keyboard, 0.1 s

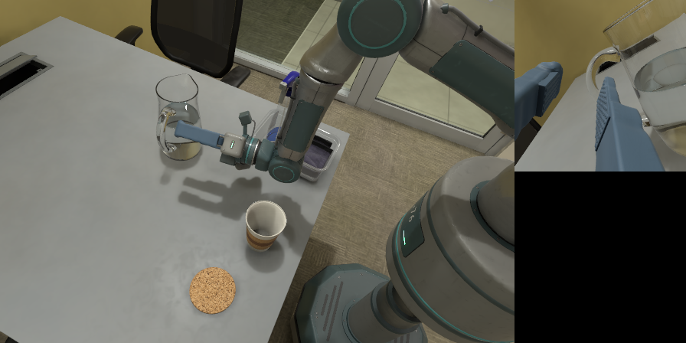R -96 562 544, -96 0 27, 17 76 63, 40. Camera 726, 10 78 61, 99 -13 0

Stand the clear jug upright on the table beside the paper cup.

> a4 w2
